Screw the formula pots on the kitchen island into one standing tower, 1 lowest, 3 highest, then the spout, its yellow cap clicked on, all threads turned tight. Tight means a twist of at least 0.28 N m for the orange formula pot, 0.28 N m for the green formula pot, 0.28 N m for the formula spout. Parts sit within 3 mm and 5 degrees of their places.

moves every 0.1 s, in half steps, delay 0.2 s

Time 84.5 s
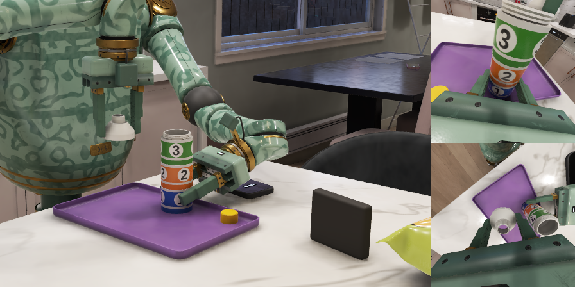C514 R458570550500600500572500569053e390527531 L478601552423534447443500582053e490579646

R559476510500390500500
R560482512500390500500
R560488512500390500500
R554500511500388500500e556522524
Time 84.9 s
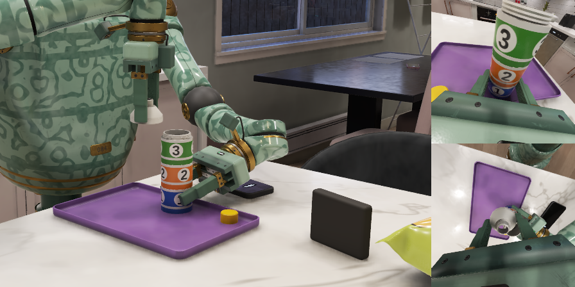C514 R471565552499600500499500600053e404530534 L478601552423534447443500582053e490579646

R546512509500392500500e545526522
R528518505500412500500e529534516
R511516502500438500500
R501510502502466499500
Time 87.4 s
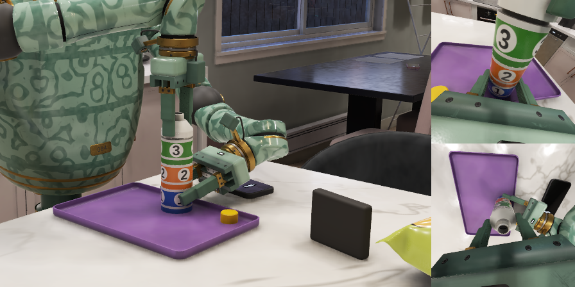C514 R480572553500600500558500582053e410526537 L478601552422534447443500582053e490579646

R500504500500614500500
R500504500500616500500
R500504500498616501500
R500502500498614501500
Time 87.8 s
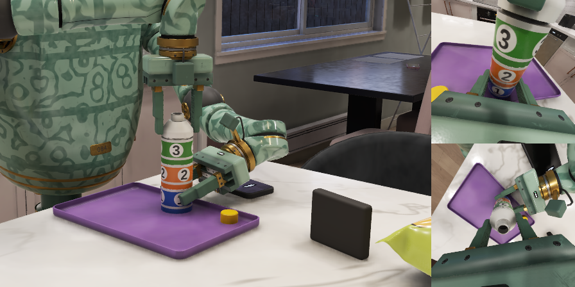C514 R480572553500600500600500501053e410519538 L478601552422534447443500582053e490578646

R500502500500616500500
R500502500500616500500
R500502500500614500500
R500502500500614500500
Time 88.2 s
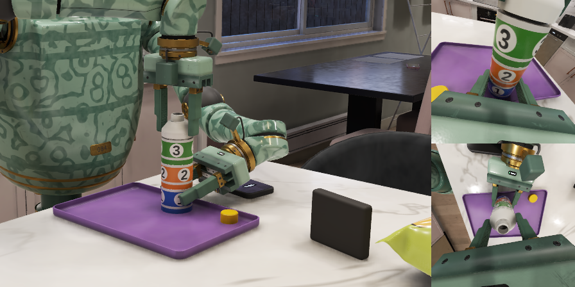C514 R481572553500600500575500433053e410512539 L478601552422534447443499582053e490578646

R500502500500612500500
R500502500500614500500
R500502500500614500500
R500500500499614498500
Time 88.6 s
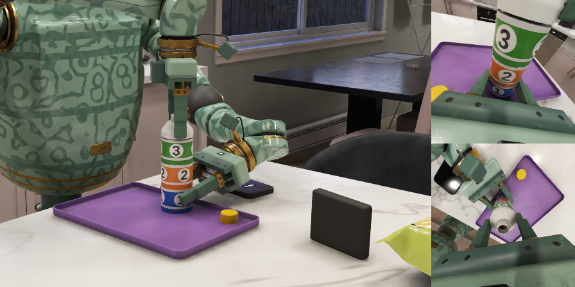C514 R481572553500600500501500400053e410505542 L478601552422534447443499582053e490578646

R500500500497612500500e503482510
R499500498499612498500e500500500
R499500498499610498500e499502498
R499500498499598498500e499502498
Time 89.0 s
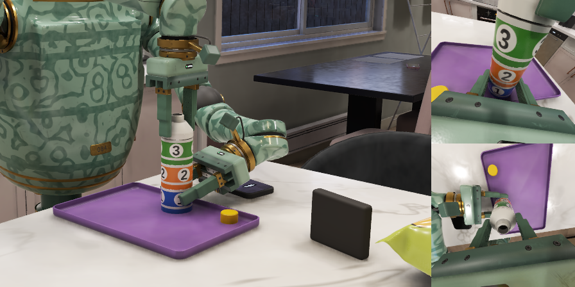C514 R481572553500600500426499432053e411501544 L478601552422534447443500582053e490579646

R500500500500578500500e500500500
R499500498500546500500
hold
hold
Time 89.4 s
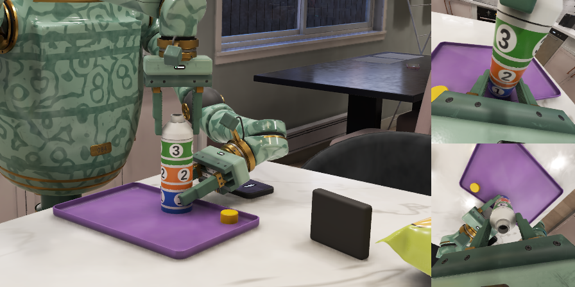C514 R480572553500600500400500491053e411501544 L478601552422534447443499582053e490579646

hold
R500500500498500501511
hold
hold
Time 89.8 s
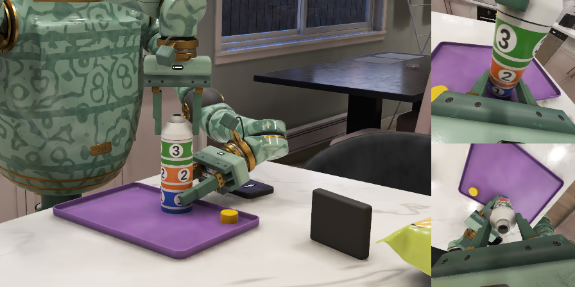C514 R480573553500600500400500494064e411501544 L478601552422534447443500582053e490579646

hold
R500498503500486500500
R500498503500462500500
R500498503500438500500
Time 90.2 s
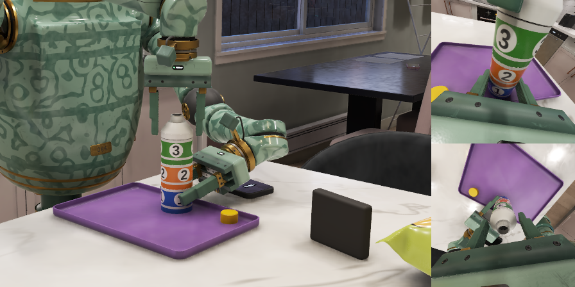C514 R480572553500600500400500490064e411501544 L478601552423534447443500582053e490579646

R500498503500420500500
R501500502500416500500
R500500500501426502500
R500500500501450502500
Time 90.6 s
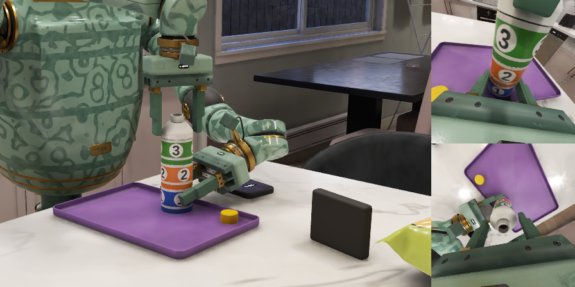C514 R481572554500600499419500441064e410506542 L478601552423534447443500582053e490579646

R498500501500478500500
R498500501500494500500
hold
R501498502
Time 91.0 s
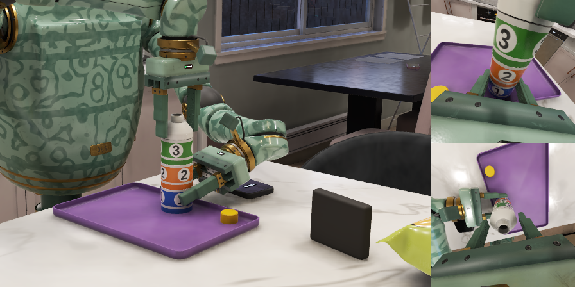C514 R480572553500600500435500424064e410508541 L478601552423534447443500582053e490579646

hold
R500500500500500500475
hold
hold
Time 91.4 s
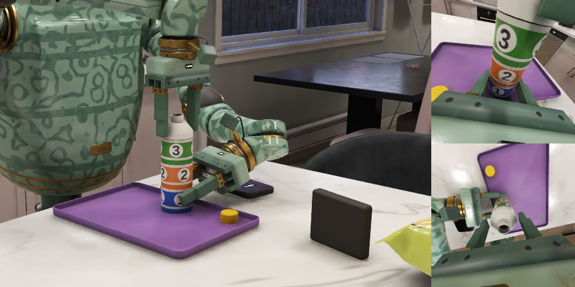C514 R480572553499600500435499424054e410508541 L478601552423534447443500582053e490579646

hold
R500500503500514500500
R498500501499536498500
R500500500499560498500
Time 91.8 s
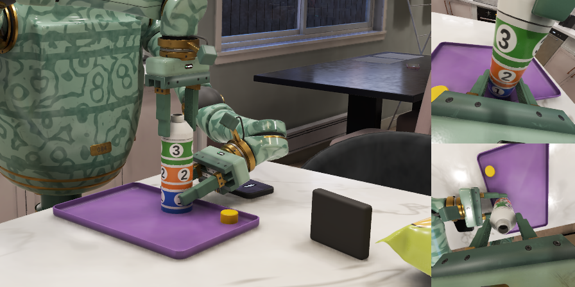C514 R480572553500600500432499426054e410508541 L478601552422534447443500582053e490579646

R500500500500578500500
R500500500500586500500
R498500501499588498500
R498500501499586498500e501482509
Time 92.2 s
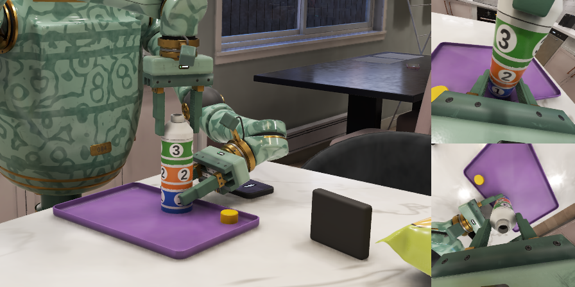C514 R481572554499600500404500471054e411503543 L478601552422534447443500582053e490579646

R500500500500582500500
R500500500500570500500e502490506
R500500500499550498500
R500500500499532498500
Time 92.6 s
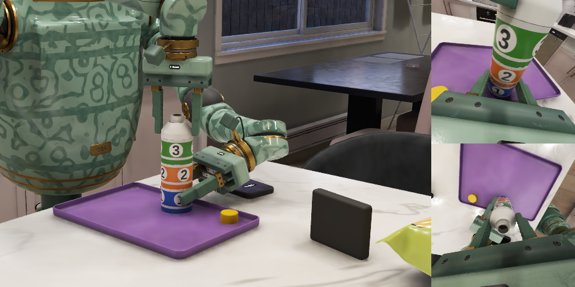C514 R480572554500600500404500528054e411500545 L478601552422534448444500583053e490578646

R500500500
hold
hold
R500500497497506500520
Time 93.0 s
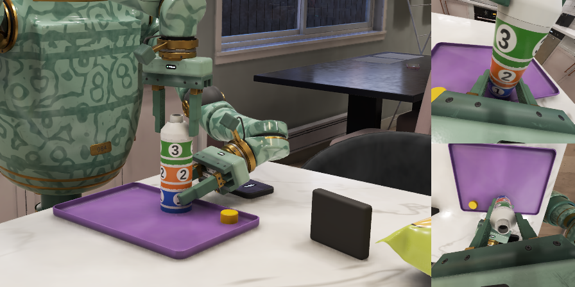C514 R480572554500600500408500538054e411499545 L478601552421534449446500584053e490577645

hold
R500500500500506500500
R501498502500504500500
R500490500
R502474499
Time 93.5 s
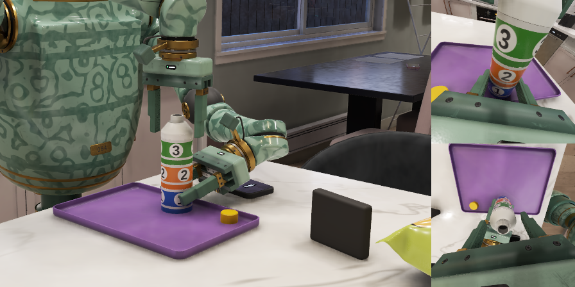C514 R480573554500600500409500541074e411499545 L478601552423534447443500582053e490578646

R511454492
R532434480
R558444464500502500500
R578480452500506500500e572544525
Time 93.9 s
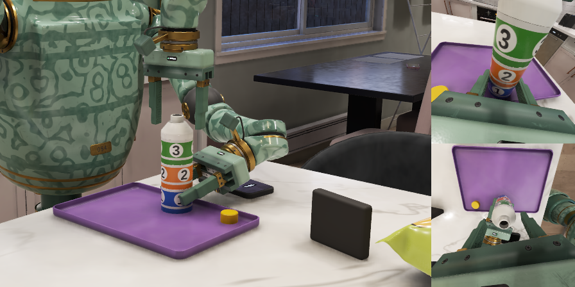C514 R483563551500600500409500541074e412496548 L478601552423534447443500582053e490578646

R580528450500510500500e578576520
R564574459499514498500e568588516 Le500500500
R545600470497516500500
R529614482497518500500
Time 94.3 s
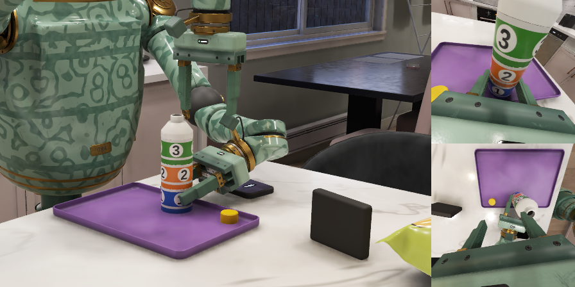C514 R499567542500600501412499547074e427509552 L478601552423534447443500582053e490579646

R515612490499518498500
R508608494499518498500
R503586498499516498500
R502558499499512498500
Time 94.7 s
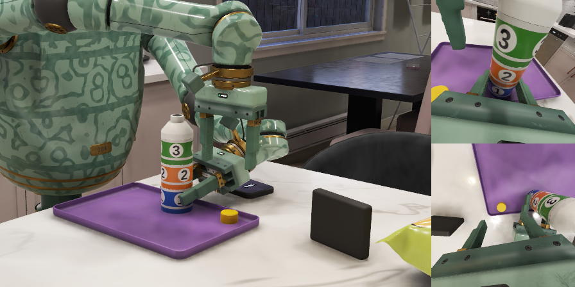C514 R503587539499600501418499557074e434524554 L478601552423534447443500582053e490579646

R500532500499508498500
hold
hold
R499500498
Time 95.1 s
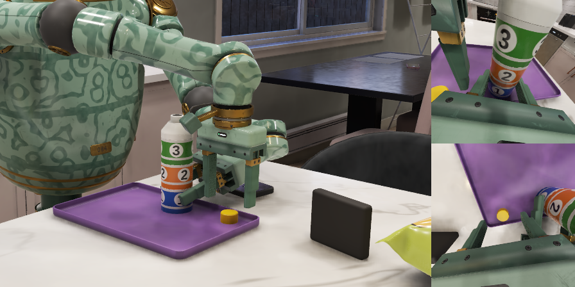C514 R503598539500600500423500564074e434528554 L478601552423534447443500582053e490579646

hold
R500504500500500500476
R501512502
R501520502
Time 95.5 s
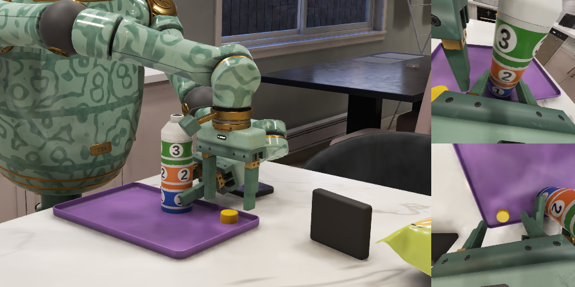C514 R503599539500600500423500564069e434529554 L478601552423534447443500582053e490579646

R500524500
R500524500
R500518500
R500510500
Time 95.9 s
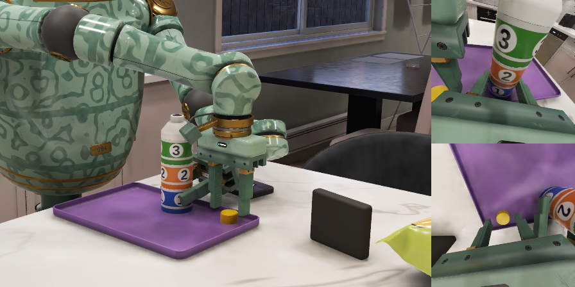C514 R504604539500600500423500564050e435532555 L478601552423534447443500582053e490579646

hold
R498500501
hold
hold
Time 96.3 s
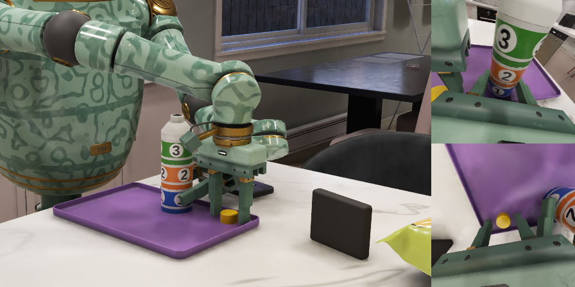C514 R504605539500600500423500564050e435533555 L478601552423534447443500582053e490579646

R500498500500500500466
hold
R500500500
hold
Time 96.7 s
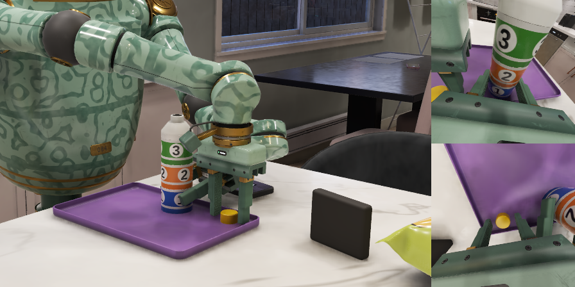C514 R504605539500600500423500564029e435533555 L478601552423534447443500582053e490579646

R498492501500498500500
R498476501
R498448501500496500500
R497418502500494500500e491444494
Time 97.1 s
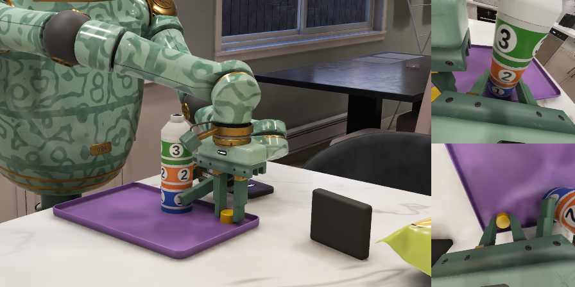C514 R504604539500600500422500563028e435531555 L478601552422534447443500582053e490579646

R493396505500492500500
R487390509500492503500
R479388515501492502500
R471392521501492502500
